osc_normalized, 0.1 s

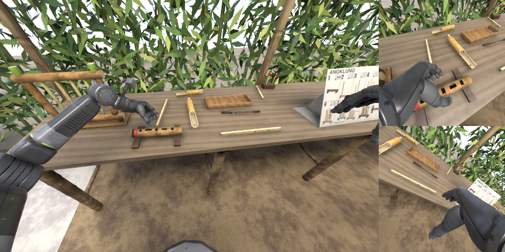R 448 -420 259, 0 0 -100, 100 0 0, 96, tips 15 -12 123, 21 106 124, 4 106 125, -13 107 122, -28 104 102. L 606 208 109, -15 -58 -80, -98 -3 20, 65, tips 15 -7 125, 21 -86 126, 4 -86 126, -13 -87 122, -27 -88 109. Base. Camera 161 11 486, 74 5 -68, 6 -100 -1

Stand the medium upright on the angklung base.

[0.006, -0.007, -0.005, 0.003, 0.002, 0.000, -1.00, 0.000, 0.000, 0.000, 0.000, 0.000, 0.000, 0.000, 0.000, 0.000, 0.000, 0.000, 0.000, 0.000, 0.000, 0.000, 0.005, -0.006, -0.002, 0.000, 0.000, 0.000, -0.36, 0.000, 0.000, 0.000, 0.000, 0.000, 0.000, 0.000, 0.000, 0.000, 0.000, 0.000, 0.000, 0.000, 0.000, 0.000, 0.085, -0.106, 0.033]
